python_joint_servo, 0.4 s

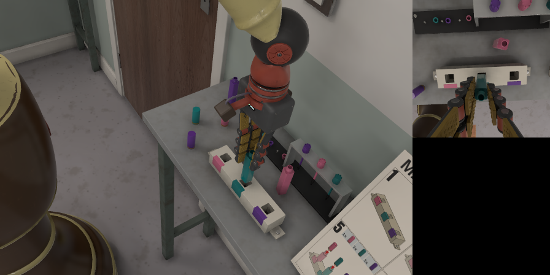R joints 43 25 28 85 0 42 -39, 479 -418 121, 0 0 -100, -6 -100 0, 18. Torso joints 261. Base. Camera 92 -730 729, 43 50 -76, 81 -59 7
arm.servo_j([0.752, 0.435, 0.483, 1.481, 0.001, 0.734, -0.689])
arm.gripper.move(0.018)
torso.move(0.261)
base.move(0.000, 0.000, 0.000)

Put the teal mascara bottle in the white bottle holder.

arm.servo_j([0.752, 0.460, 0.496, 1.472, 0.000, 0.702, -0.689])
arm.gripper.move(0.014)
